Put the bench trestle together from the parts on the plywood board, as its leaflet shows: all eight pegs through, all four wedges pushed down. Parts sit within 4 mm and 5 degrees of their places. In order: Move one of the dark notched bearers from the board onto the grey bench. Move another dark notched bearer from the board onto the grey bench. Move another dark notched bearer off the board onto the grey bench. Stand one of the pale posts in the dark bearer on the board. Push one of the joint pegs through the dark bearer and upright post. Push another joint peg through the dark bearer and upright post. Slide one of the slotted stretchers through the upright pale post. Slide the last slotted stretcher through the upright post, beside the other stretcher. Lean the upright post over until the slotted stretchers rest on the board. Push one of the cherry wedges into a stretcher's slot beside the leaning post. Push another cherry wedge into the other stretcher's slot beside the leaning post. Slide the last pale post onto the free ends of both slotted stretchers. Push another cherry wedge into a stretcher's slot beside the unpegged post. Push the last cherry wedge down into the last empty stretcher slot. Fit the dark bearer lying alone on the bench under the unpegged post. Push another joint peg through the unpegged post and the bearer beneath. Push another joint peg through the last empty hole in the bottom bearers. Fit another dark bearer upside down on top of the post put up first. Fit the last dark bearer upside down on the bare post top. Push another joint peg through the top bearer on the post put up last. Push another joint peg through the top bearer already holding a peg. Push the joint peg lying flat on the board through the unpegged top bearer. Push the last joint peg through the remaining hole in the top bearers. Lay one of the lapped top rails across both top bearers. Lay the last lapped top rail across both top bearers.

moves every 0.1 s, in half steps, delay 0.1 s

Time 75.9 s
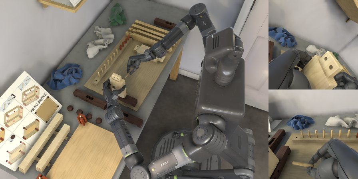C556 R484784473457573446422500562000t516538624i517555626m506545563r490542556l478542551e585724526 L468766439547527584587501451074t517498625i521409625m504408625r488408621l472410609e502766318

hold
R495504492
R491510487
R487518479502498500500 Lt498466496r500505501
R482524473502494500500
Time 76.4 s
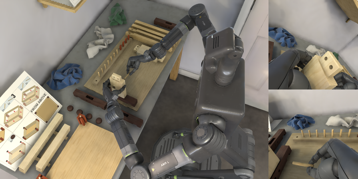C556 R483785472458573446422501562000t516538624i517555626m506545563r490542556l478542551e582726526 L468766439547527584587501451074t517498625i522409625m504408625r488408621l472410609e502766318

R480530467502494500500
R480532467502494500500
R480532467502494500500e459520489
R478532467500494500500e459518489
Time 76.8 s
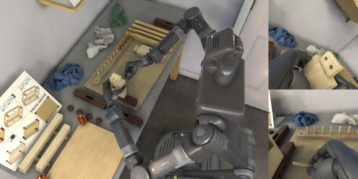C556 R480792466460573445419500559000t516538624i517555626m506545563r490542556l478542551e575731524 L468766439547527584587501451074t517498625i522409625m505408625r488408622l472410609e502766318

R480530467500494500500
R484526471
R489518479502498500500
R491508487 L502508498t497466496r501504500
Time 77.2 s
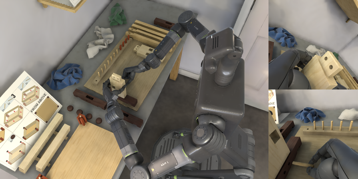C556 R476797460462573444417500556000t516538624i517555626m506545563r490542556l478542551e569734522 L468766439547527584587501451074t517498625i522409625m505408625r488408622l472410609e502766318

R496504494
hold
hold
hold
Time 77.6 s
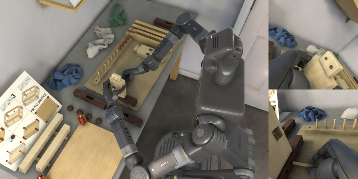C556 R475799459462574444417500556000t516538624i517555626m506545563r490542556l478542551e568735521 L468766439547527584587501451074t517497625i522408625m505408625r489408622l472410609e502766318

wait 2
R500498498
R500498496500498500500 Lt496466496i499518500
hold
R500498496
R498498496
R498498494
